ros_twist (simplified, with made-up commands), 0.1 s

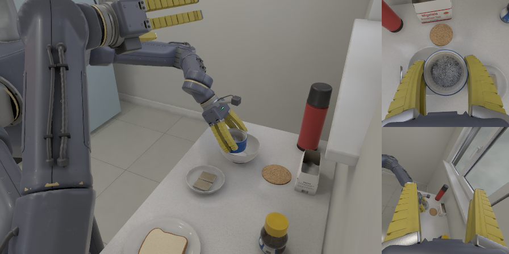R 457 -84 560, 57 81 -11, 78 -49 40, 110. L 611 136 111, 59 -19 -79, -32 -95 -1, 83. Camera 570 -667 687, -12 83 -54, 99 13 -2

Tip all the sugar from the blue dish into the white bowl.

right_twist: {linear: {x: 0.000, y: 0.001, z: 0.000}, angular: {x: 0.00, y: 0.00, z: 0.00}}
right_gripper: {position: 0.110}
left_twist: {linear: {x: -0.055, y: 0.078, z: -0.003}, angular: {x: 0.03, y: -0.01, z: 0.33}}
left_gripper: {position: 0.073}
